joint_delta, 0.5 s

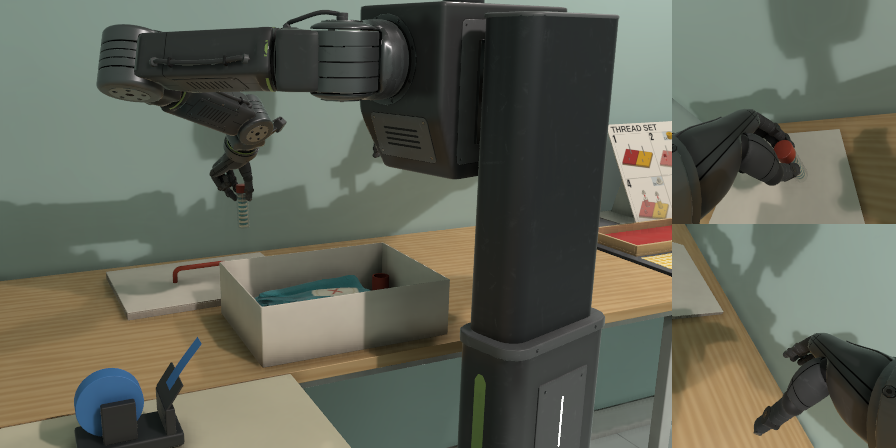R joints 94 74 -104 123 57 -54 51, 490 -271 241, 0 0 -100, 99 17 0, 81, tips 12 -11 103, 17 85 105, 3 89 105, -11 91 102, -23 88 86. L joints 91 43 -112 115 36 -59 116, 531 99 192, 9 -33 -94, -96 -26 0, 18, tips 12 -22 105, 20 -51 106, 5 -53 105, -9 -36 47, -18 -35 43. Torso joints 786. Base. Camera -687 817 492, 76 -60 -25, -62 -79 0

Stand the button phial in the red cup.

R488500513500499498499500t501500500i500504498m500500500r500500500l500500500 L619313394562538402759485t501489497i499507498m501504498r500501500l500500500 B500500500
